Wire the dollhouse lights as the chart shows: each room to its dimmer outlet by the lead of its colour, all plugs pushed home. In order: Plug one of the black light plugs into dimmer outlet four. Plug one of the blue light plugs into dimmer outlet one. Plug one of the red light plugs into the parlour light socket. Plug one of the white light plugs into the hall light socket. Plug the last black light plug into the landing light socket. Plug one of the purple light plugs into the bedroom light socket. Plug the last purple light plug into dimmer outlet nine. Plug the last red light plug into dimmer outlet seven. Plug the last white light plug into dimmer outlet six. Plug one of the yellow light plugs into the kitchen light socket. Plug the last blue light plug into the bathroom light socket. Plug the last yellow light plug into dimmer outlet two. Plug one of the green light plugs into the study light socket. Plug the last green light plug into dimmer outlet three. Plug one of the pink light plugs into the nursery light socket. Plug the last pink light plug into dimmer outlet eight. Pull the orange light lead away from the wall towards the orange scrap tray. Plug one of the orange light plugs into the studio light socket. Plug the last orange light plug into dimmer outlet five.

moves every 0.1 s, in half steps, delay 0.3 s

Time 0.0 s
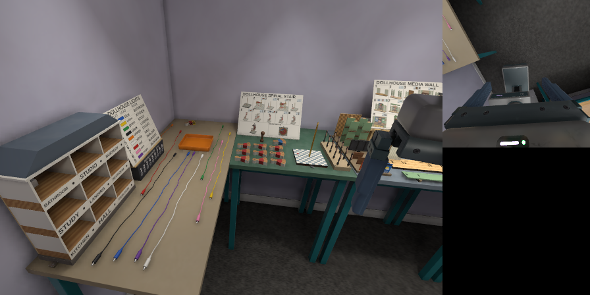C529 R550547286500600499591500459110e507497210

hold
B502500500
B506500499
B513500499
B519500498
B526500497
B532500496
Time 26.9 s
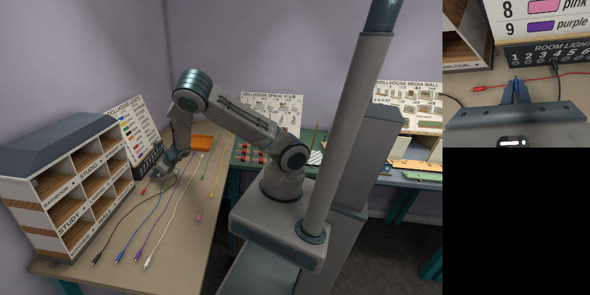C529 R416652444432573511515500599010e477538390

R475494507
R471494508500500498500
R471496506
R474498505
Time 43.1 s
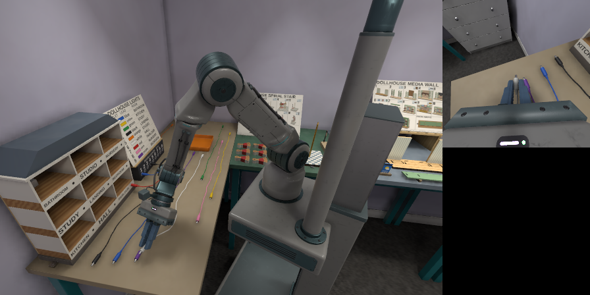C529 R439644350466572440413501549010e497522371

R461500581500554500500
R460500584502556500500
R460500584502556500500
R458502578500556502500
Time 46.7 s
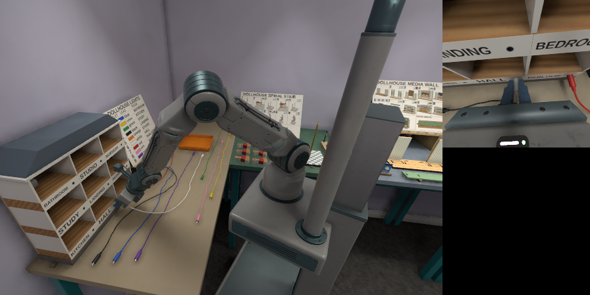C529 R398649393433574510514500599010e486535367

R502500500500500500500
hold
hold
hold
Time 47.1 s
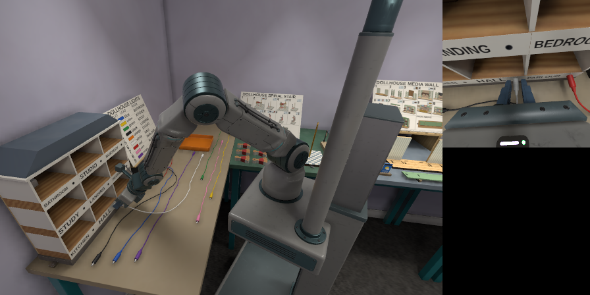C529 R398649394432572510514500599018e486536366

hold
R508494500
R518488498500500500506
R533478493500498500500
R546474487500492500500
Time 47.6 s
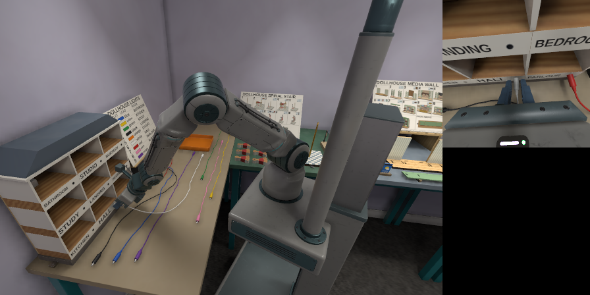C529 R399649393432573509514500599018e487535366

R563474477500480500500e537458503
R571478466500466500500e537456511
R568484452500454500500
R557490438500448500500
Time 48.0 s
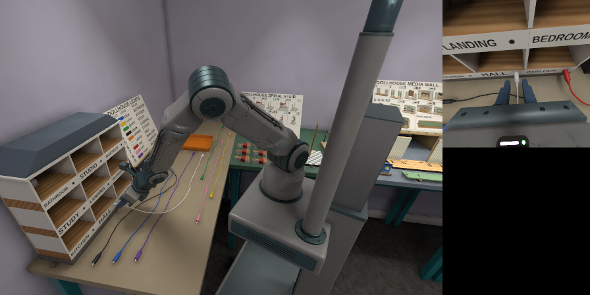C529 R406644392431573507510500599024e493529366

R531494422500444500500
R511496410500442500500
R493496402500442500500e488502521
R484498399498442500500e482510514
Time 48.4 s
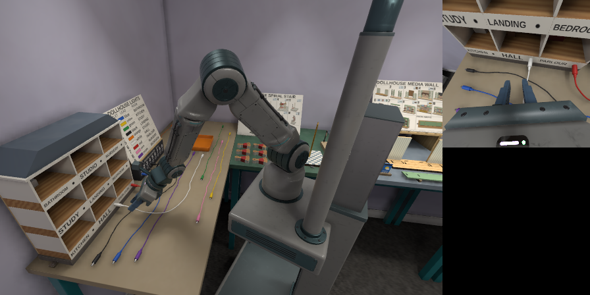C529 R419641381433572485479500598024e497522370

R475502405500442500500
R465508417500444500500
R449514441500446500500
R441522461500450500500
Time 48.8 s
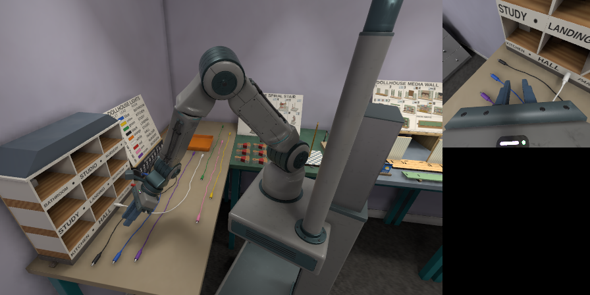C529 R418641361444572459442500581024e494524374

R447522480500460500500
R465516489500472500500
R483506495
R494502499500496500500
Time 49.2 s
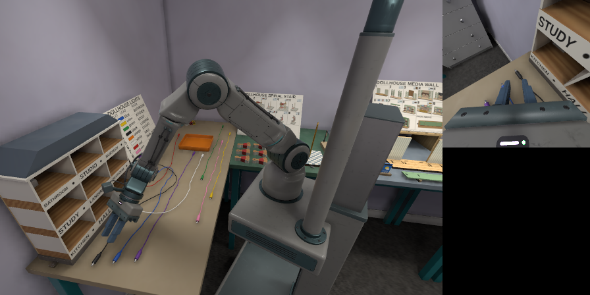C529 R408644350462572442417500555024e483534377

hold
hold
hold
R496508493500498500500
